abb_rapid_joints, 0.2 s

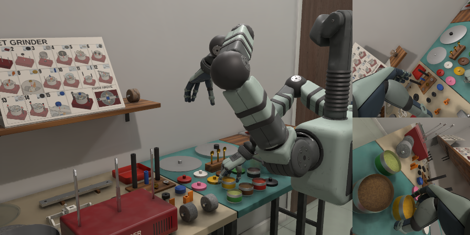R joints 115 15 60 122 31 25 -62, 419 54 30, 25 -3 -97, 39 92 7, 43, tips 12 2 104, 12 77 106, 5 37 62, -8 34 55. L joints 170 40 64 107 84 -31 -28, 401 212 369, 0 0 -100, -100 0 0, 81, tips 13 10 103, 18 -89 104, 3 -89 105, -11 -90 102. Torso joints 628. Base. Camera -404 984 573, 75 -62 -23, -64 -77 -2
T_ROB_R: MoveAbsJ [115.4,14.6,59.9,121.9,30.7,24.9,-62.1], vmax, fine, tool0;
T_ROB_R: g_MoveTo 42.6;
T_ROB_R: Set_thumb [12.3,1.8,104.3];
T_ROB_R: Set_index [12.4,77.3,105.6];
T_ROB_R: Set_middle [5.3,36.7,62.1];
T_ROB_R: Set_ring [-8.4,33.7,55.2];
T_ROB_L: MoveAbsJ [170.0,39.8,63.7,107.4,83.9,-31.3,-28.4], vmax, fine, tool0;
T_ROB_L: g_MoveTo 80.6;
T_ROB_L: Set_thumb [12.6,10.3,103.3];
T_ROB_L: Set_index [17.7,-89.0,104.3];
T_ROB_L: Set_middle [3.3,-89.5,105.3];
T_ROB_L: Set_ring [-10.6,-90.1,102.1];
Set_torso [628.0];
Set_base [0.0,0.0,0.0];

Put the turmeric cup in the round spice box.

T_ROB_R: MoveAbsJ [115.3,14.6,59.8,121.9,30.6,25.1,-62.2], vmax, fine, tool0;
T_ROB_R: g_MoveTo 40.0;
T_ROB_R: Set_thumb [12.3,5.3,104.3];
T_ROB_R: Set_index [12.5,75.4,105.6];
T_ROB_R: Set_middle [5.3,36.8,61.4];
T_ROB_R: Set_ring [-8.3,33.7,55.3];
